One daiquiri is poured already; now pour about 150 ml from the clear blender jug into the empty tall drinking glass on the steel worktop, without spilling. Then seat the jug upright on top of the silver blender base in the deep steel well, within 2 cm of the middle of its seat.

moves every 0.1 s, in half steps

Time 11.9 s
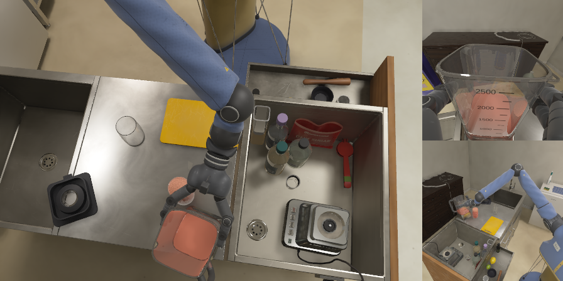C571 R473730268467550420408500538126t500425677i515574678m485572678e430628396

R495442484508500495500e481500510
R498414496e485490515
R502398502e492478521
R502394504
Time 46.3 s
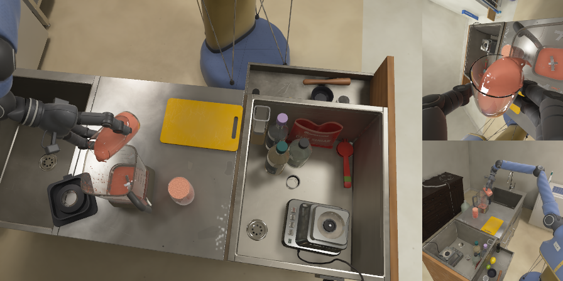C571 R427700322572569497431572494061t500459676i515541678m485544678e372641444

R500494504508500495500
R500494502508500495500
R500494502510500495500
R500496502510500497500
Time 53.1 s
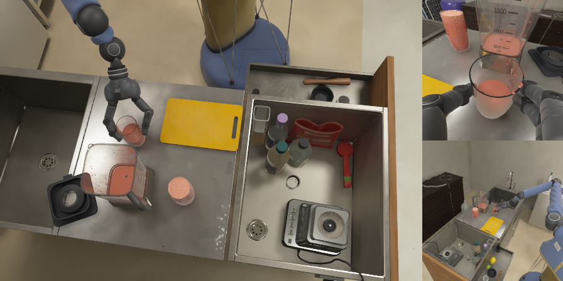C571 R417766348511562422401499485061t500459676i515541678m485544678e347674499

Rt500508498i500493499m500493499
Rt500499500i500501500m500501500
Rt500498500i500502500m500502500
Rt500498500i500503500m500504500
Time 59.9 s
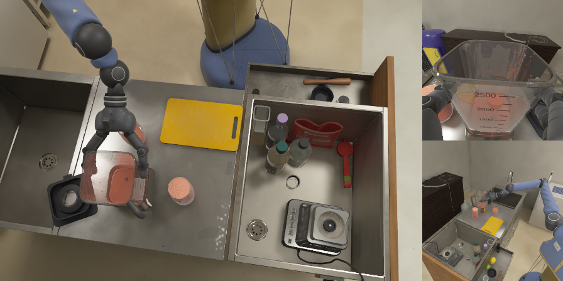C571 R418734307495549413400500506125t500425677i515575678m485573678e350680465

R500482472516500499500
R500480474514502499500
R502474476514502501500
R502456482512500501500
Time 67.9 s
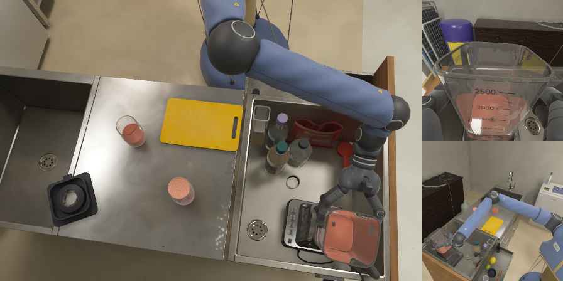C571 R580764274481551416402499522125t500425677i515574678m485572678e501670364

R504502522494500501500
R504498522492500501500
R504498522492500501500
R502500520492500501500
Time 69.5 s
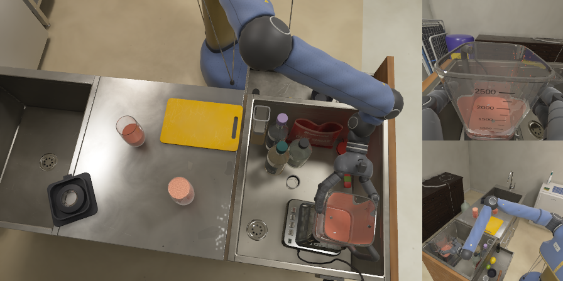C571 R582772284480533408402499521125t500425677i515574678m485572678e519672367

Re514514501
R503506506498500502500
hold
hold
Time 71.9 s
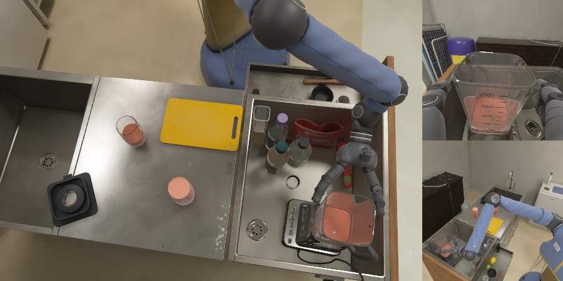C571 R583763290480533408402500521152t500408676i515591678m485590678e525658374

R504418520e500438526
R504414520e494438527
R504418520e492442527
R503424516e492450523
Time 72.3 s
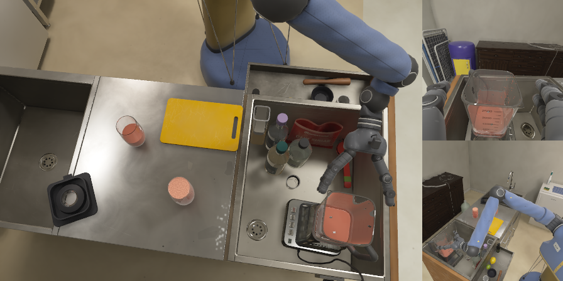C571 R584746294480533408402500521152t500408677i515591678m485590678e524643380

R503438512e493464517
R501460510e497480510
R501480506
hold
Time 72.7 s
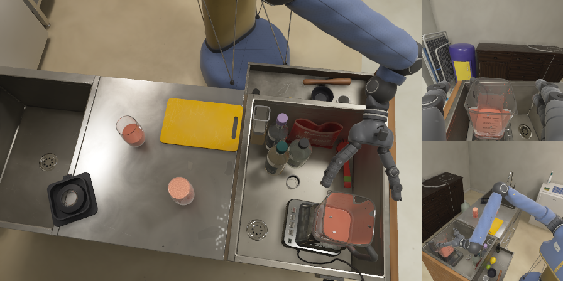C571 R584737296479533408402500522152t500408677i515591678m485590678e523636384

hold
hold
hold
hold
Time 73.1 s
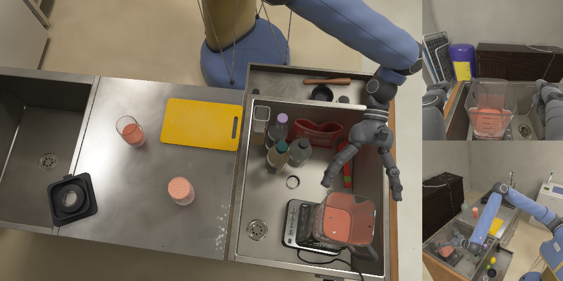C571 R584737296479533408402499522152t500408677i515591678m485590678e523636384

R500496504
hold
hold
hold
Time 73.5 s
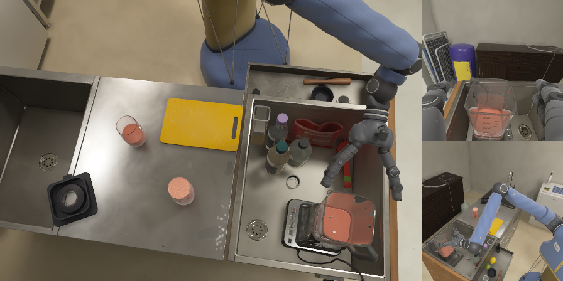C571 R584737296479533408402499522152t500408677i515591678m485590678e523636384

hold
hold
hold
hold
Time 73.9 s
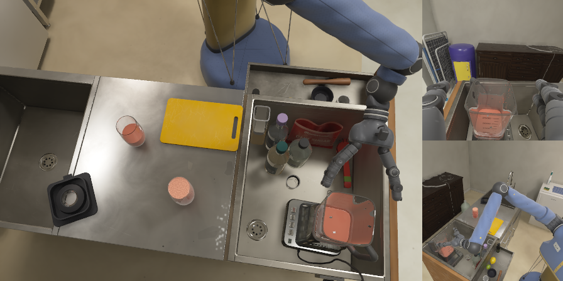C571 R584737296479533408402499522152t500408677i515591678m485590678e523636384

hold
hold
hold
hold
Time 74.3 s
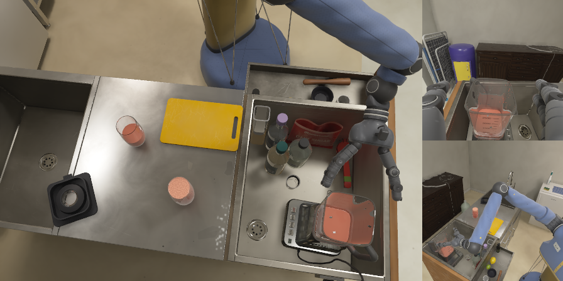C571 R584737296479533408402499522152t500408677i515591678m485590678e523636384

done
